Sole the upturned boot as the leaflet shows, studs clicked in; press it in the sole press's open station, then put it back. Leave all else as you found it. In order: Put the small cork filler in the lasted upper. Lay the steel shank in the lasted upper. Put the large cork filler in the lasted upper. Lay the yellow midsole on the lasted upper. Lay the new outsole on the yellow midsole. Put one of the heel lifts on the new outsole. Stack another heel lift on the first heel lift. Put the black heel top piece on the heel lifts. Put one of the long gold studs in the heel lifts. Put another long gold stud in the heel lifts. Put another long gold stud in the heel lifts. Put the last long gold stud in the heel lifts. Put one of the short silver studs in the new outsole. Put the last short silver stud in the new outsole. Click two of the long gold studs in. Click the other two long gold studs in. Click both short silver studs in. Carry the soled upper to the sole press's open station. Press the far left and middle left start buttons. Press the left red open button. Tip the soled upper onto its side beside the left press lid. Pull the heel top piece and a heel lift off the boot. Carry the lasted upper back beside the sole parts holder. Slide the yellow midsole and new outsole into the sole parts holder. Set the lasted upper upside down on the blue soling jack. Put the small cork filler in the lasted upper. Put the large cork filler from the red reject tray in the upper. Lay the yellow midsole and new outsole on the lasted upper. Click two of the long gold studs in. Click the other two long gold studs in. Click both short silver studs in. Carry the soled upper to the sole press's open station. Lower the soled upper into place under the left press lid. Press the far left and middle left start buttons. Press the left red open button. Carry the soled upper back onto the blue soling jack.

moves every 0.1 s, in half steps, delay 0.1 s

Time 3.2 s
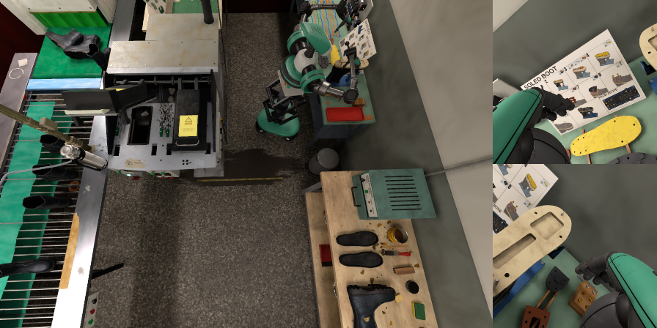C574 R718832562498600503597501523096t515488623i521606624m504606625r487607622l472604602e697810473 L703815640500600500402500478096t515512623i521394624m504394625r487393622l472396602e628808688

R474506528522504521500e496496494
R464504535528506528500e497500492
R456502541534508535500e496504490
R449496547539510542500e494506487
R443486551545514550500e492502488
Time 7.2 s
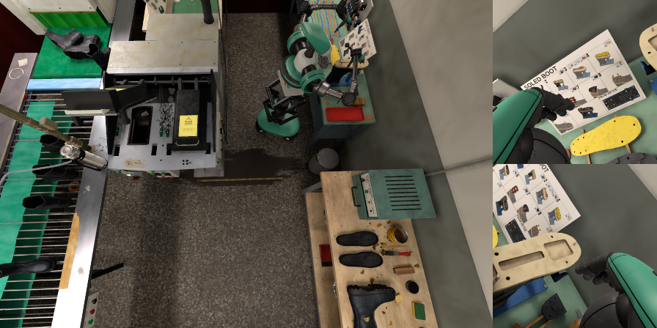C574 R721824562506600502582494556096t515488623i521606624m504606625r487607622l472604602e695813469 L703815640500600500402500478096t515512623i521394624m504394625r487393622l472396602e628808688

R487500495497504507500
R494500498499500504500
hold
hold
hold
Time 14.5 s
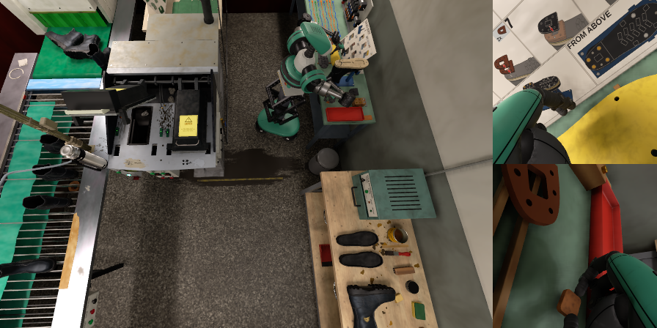C574 R704910527485590460593500463013t517527607i518565608m506544566r490540559l479540553e702829480 L737903668500600500400500496096t515512623i523394624m506394625r490460566l479461560e634834688

R531402514507490498500r500501501l500500501e486434475
R538394517508488497500m500500502r500500502l500500502e483422478
R538392519508486497500e478430479
R536392523507486498500e477432482 Le500500500
R535394527507486498500e478436491
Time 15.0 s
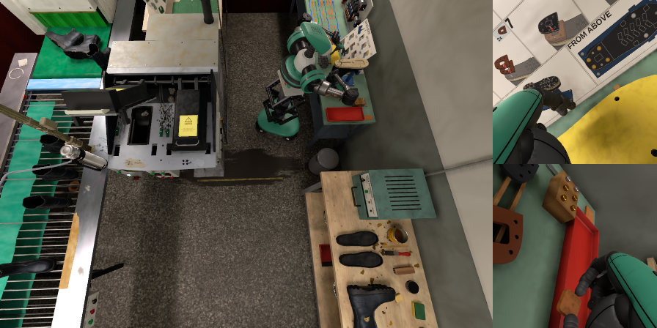C574 R711885531490593464596499472013t517527607i517565608m506544567r490541560l478541554e698813474 L737903669500600500400500496096t515512623i523394624m506394625r490460566l479461560e634833688

R528394537505484498500e483438504
R522396547503482499500e488436519
R512402561501482498500e493430538
R504408571500482500500e492426553
R492416581496482500500e494426569
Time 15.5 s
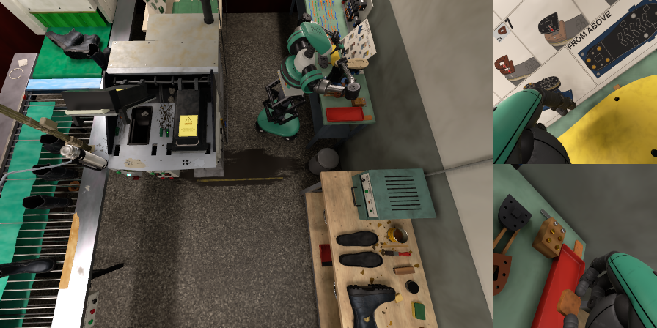C574 R718858542496594467599499486013t517527607i517565608m506544567r490541560l478541554e695796476 L737903668500600500400500496096t515512623i523394624m506394625r490460566l479461560e634834688

R485426587494482500500e494434579
R483438592494484500500e488434590
R486450595493486502500e489448593
R488466594493490502500e497468595
R491484589494492500500e500484592
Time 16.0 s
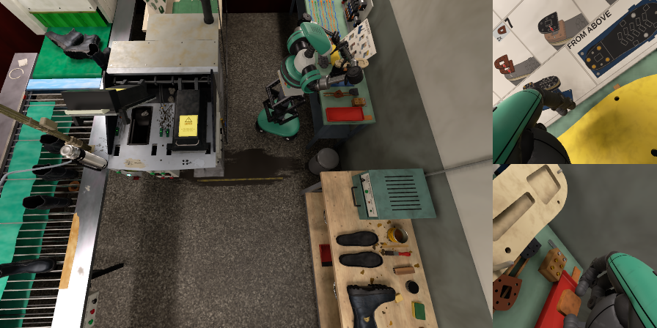C574 R714840564501592462600499501013t517527607i517565608m506544567r490541560l478541554e692779497 L737903669500600500400500496096t515512623i523394624m506394625r490460566l479461560e634834688

R494500586496496500500e488480594
R495514582496498500500e484486595
R497526568496500499500
R497540551
R500548528
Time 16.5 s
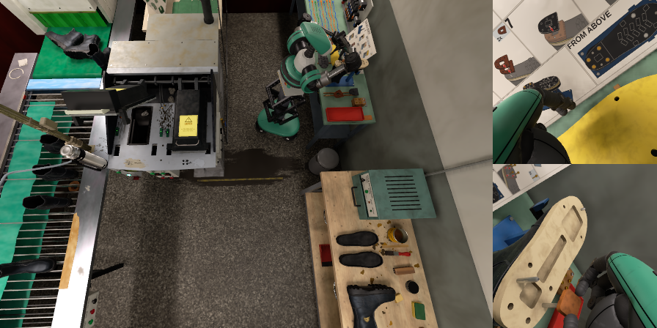C574 R712841585502590456600500505013t518527607i517565608m506544567r490541560l478541554e690776521 L737903669500600500400500496096t515512623i523394624m506394625r490460566l479461560e634834688

R501548509500500500500
R500530500
hold
hold
hold
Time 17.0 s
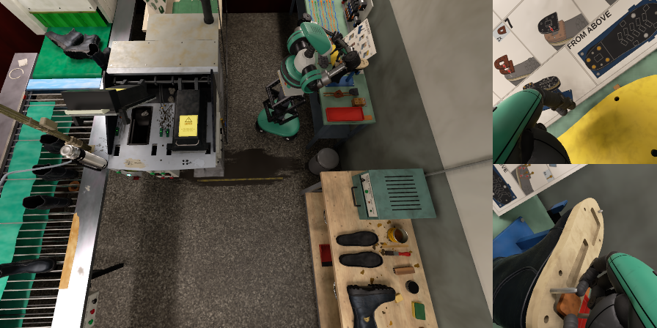C574 R712850589502590456600500504013t518527607i517565608m506544567r490541560l478541554e692780527 L737903668500600500400500496096t515512623i523394624m506394625r490460566l479461560e634834688

R501500498504500501500
R503502499506502502500
R503504499506502502500
R503506499506500500500
R501508498504500500500
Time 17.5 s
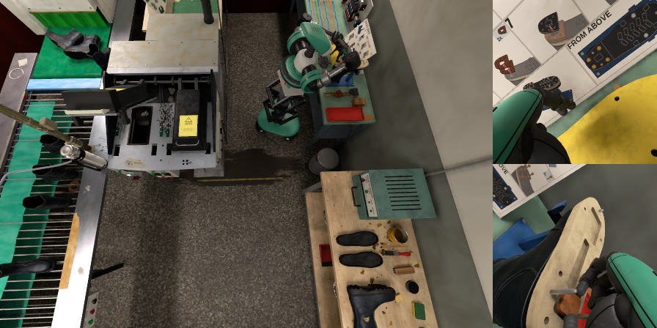C574 R713850589501591459600501504013t518527607i517565608m506544567r490541560l478541554e692780526 L737903669500600500400500496096t515512623i523394624m506394625r490460566l479461560e634834688

R501508498
R500510500502500501500
R499510502t499501499i500497499
R500506500t500501500i500499500
Rt500499500i500501500
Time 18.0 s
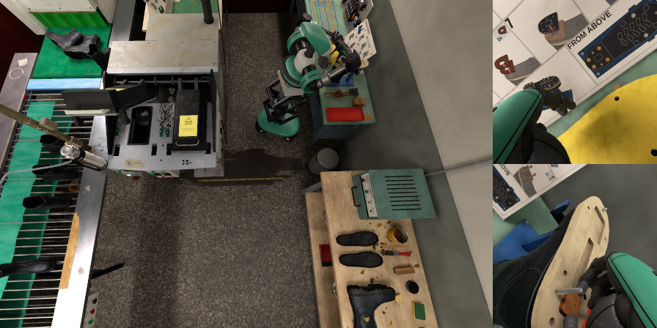C574 R713852589501592461600501504013t517526607i517565608m506544567r490541560l478541554e693781525 L737903669500600500400500496096t515512623i523394624m506394625r490460566l479461560e634834688

hold
Rt500497500i500502500
Rt500497500i500503501
Rt500494500i499507501m500500501r500500501l500500501
Ri499508501m500499504r500500502l500499502
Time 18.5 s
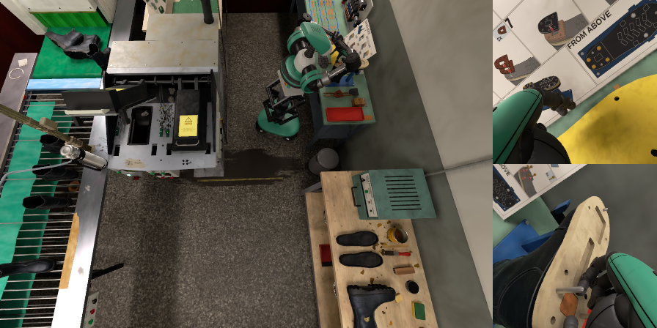C574 R713852589501592461600501504016t517524607i518566607m506544567r490541560l478541554e693781525 L737903668500600500400500496096t515512623i523394624m506394625r490460566l479461560e634834688

R500502500t499497500m500499505r500499504l501498503
Rt499500500i499506501m500500505r500499504l501499503
Rr500500502
Rt500502500i499502501r500500502l500500502
Rt500502499i500498500l500500501
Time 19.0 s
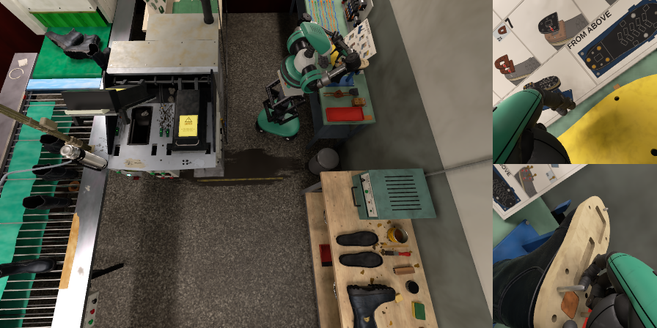C574 R713853589501592461600500504023t516520607i517573607m506544574r490540565l479539558e693781525 L737903669500600500400500496096t515512623i523394624m506394625r490460566l479461560e634834688

Rt500504499i500496500m500500497r500500498l500500498
hold
R498496499t500499500i500500501m500500501r500500501l500500501
R498474499l500500502e491486496
R504450495t501500501i500499501e486478486
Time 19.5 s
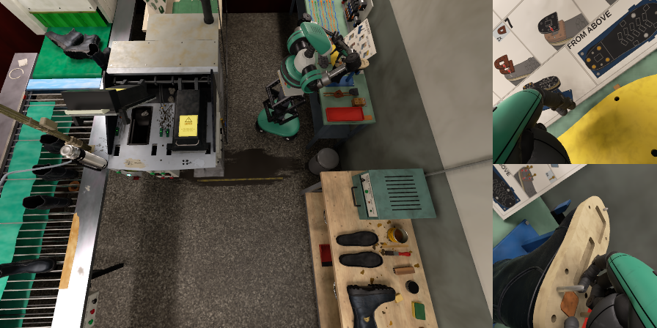C574 R713851589501592461600501504020t516522606i517571607m506544573r491540565l479539559e693780525 L737903669500600500400500496096t515512623i523394624m506394625r490460566l479461560e634834688

R524442477t500501500i500498500
R543454457t500503500i500496499m500500497r500500497l501500498
R564474437t500501500i500499500m500499500r499500500l500500501
R576492429502500501500t500503499i500497499m500500499r500500499l501500500
R580500424t500501500i500501500m500500502r500500502l500500501e508510426
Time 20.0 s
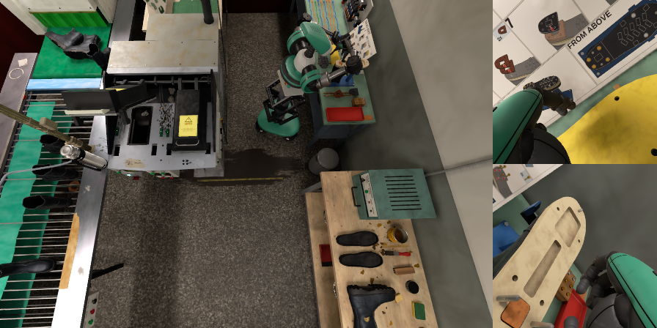C574 R723841580501592461600501504016t517524606i517568607m506543573r490540565l479539559e693778515 L737903669500600500400500496096t515512623i523394624m506394625r490460566l479461560e634834688

R580500424e502510430
R577498425501500498500t500499501e501512434
R579500426503500499500e502518436
R580498424e499518442
R580500424e500522446
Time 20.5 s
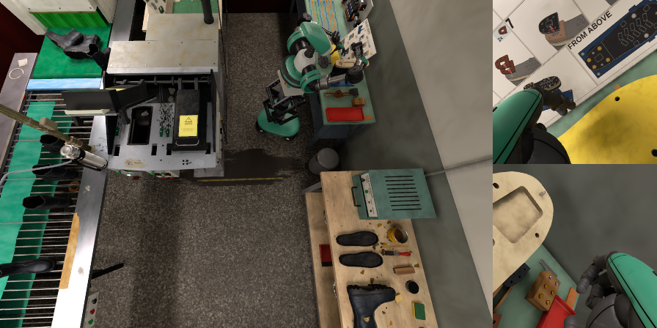C574 R744841561500593463600501504016t517525607i517569607m506544574r490540566l479539559e694781497 L737903669500600500400500496096t515512623i523394624m506394625r490460566l479461560e634833688

R580500424501498498500e498520452
R579500426503498499500
R580500424
R579502426
R580512429501500498500
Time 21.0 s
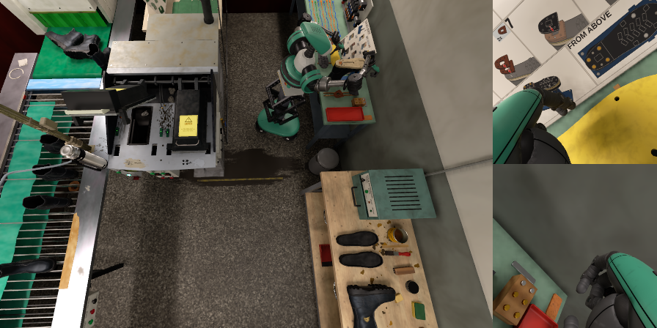C574 R765841542501593464600501505016t517525607i517569607m506544574r490540566l479539559e694787485 L737903669500600500400500496096t515512623i523394624m506394625r490460566l479461560e634834688

R582526436503500499500e509526488
R578546449e515530500
R572564466503500497500e522536509
R558584489e527540519
R546596508
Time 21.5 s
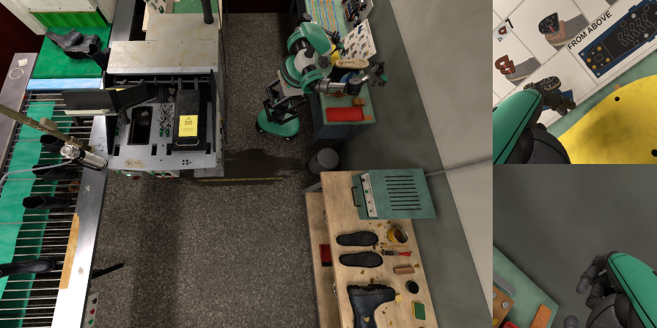C574 R785852529501594466600501504016t517525607i517569607m506544574r490540566l479539559e698795484 L737903669500600500400500496096t515512623i523394624m506394625r490460566l479461560e634834688

R534600522501498498500e532558528
R527604530503498499500e527558530 L500500500
R522604532
R521604534
R523602533
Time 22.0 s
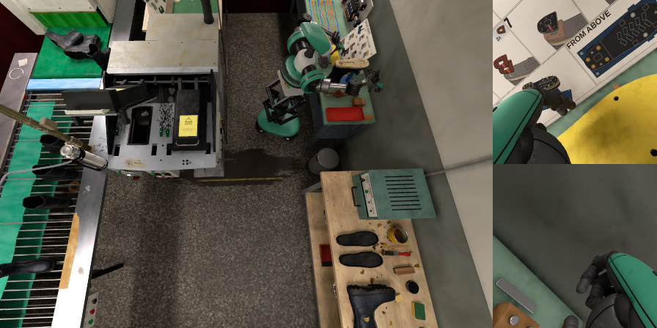C574 R793878534501595467600501505016t517525607i517569607m506544574r490540566l479539559e705809492 L737903668500600500400500496096t515512623i523394624m506394625r490460566l479461560e634834688

R522600530503498499500
R518592526
R512582520e505548541
R507568514501500496500e504538534
R504552506e501530524
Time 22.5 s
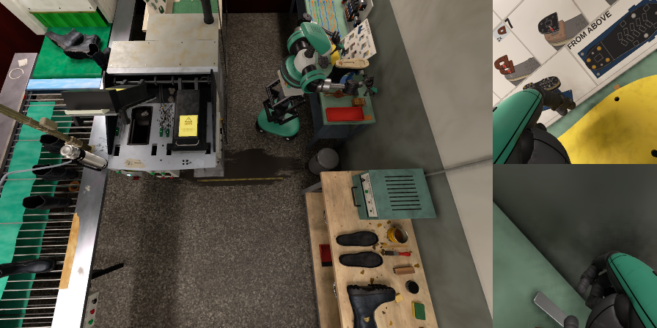C574 R798902541501595469600501506016t517525607i517569607m506544574r490540566l479539559e709824504 L737903668500600500400500496096t515512623i523394624m506394625r490460566l479461560e634834688

R499532502
hold
hold
hold
hold
hold
